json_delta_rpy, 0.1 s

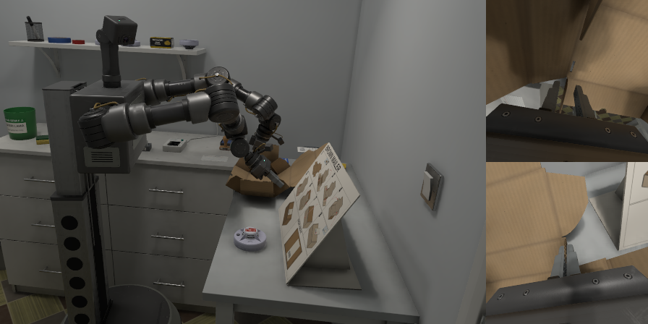R 673 -91 61, 76 -15 -63, -19 -98 -1, 2. L 588 162 53, -31 6 -95, -19 -98 1, 28. Base. Camera 415 -1417 628, 8 94 -34, 100 -7 4

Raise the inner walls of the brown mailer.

{"right": {"grip": 0.00}, "left": {"position": {"x": 0.9, "y": 0.2, "z": 1.4}, "rotation": {"roll": -0.1, "pitch": -0.5, "yaw": 0.0}}}
